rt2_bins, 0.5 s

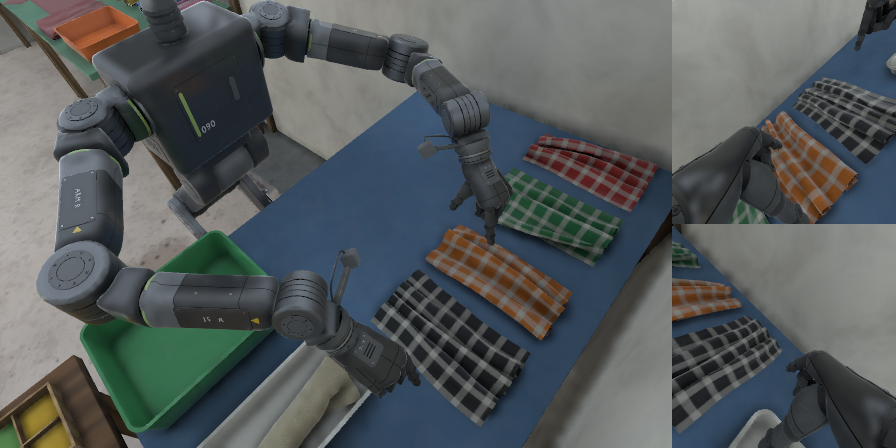R 655 -163 97, -2 8 -100, 98 21 0, 69, tips 15 -11 123, 15 103 125, 6 43 74, -10 40 66, -22 39 60. L 620 183 103, -3 -10 -99, -95 30 0, 67, tips 15 10 124, 15 -101 125, 6 -43 74, -10 -41 66, -22 -39 59. Base. Camera 779 -311 740, -48 39 -79, 74 66 -12

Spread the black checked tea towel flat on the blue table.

0 139 153 119 143 131 92 71 128 128 128 128 128 128 128 128 128 128 128 128 128 128 128 157 66 122 115 132 146 76 128 128 128 128 128 128 128 128 128 128 128 128 128 128 128 128 128 128
